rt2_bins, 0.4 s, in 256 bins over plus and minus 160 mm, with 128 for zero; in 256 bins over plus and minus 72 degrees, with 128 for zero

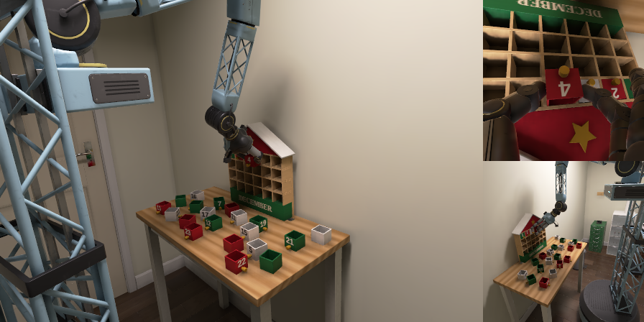R 708 -19 261, 72 7 -69, 4 99 15, 46, tips 0 -36 176, 30 100 175, 0 33 177, -30 95 177. Camera -294 -697 562, 78 57 -25, 57 -82 -7

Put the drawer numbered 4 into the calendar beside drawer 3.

0 134 129 130 129 131 124 203 128 128 128 128 128 128 128 128 128 128 128 128
